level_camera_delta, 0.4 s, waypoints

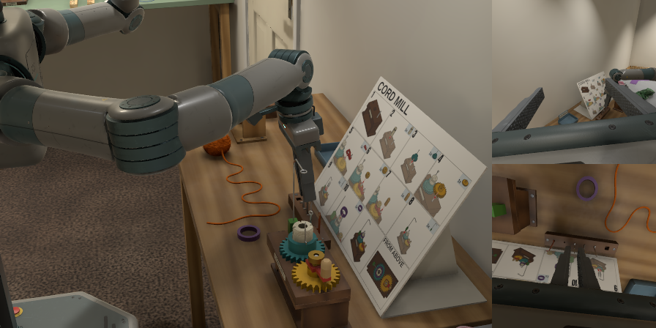R 106 637 1110, 15 99 3, -21 0 98, 14. L -144 257 1593, 81 7 -58, -57 -12 -81, 128. Base. Camera 727, -1 46 89, 100 2 0

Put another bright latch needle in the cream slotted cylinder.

R500522501500500501500 L500500500500500500500 B500500500
